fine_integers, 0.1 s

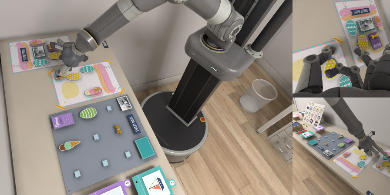R 625 -448 867, 31 -50 -81, -66 -73 20, 61, tips 0 -31 178, 30 126 155, 0 53 178, -30 -25 119. Camera 916 242 1631, -52 -31 -80, -69 70 18
62478,-44830,86723,25167,-8851,6722,6077,0,-3145,17794,3034,12649,15526,0,5262,17819,-3034,-2520,11879

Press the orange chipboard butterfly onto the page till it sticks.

62383,-42604,89523,24720,-9679,6539,6173,0,-3216,17716,3034,12639,15477,0,5212,17757,-3034,-2514,11870
